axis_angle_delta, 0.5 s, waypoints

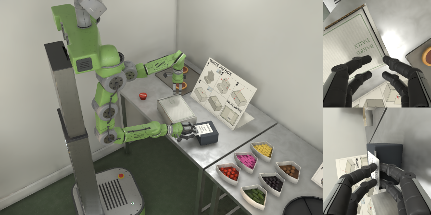R 537 -197 78, 94 -12 -31, -31 4 -95, 0, tips 18 -7 147, 18 9 147, -18 8 147, -18 -8 147. L 572 115 140, 0 0 -100, 46 89 0, 21, tips 18 18 147, 18 -19 146, -18 -18 146, -18 18 147. Base. Camera -214 -1507 1562, 29 70 -66, 92 -39 0

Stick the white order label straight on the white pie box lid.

right position: 0.2 0.0 3.1; thumb: 0.0 1.4 -0.7; index: 0.0 -1.9 -1.1; middle: 0.0 -2.1 -1.1; ring: 0.0 2.1 -1.1
left position: 0.0 0.0 0.0; gripper: 2.1; index: 0.0 0.0 0.0; middle: 0.0 0.1 0.0; ring: 0.0 0.0 0.0
base: 0.0 -0.1 0.0
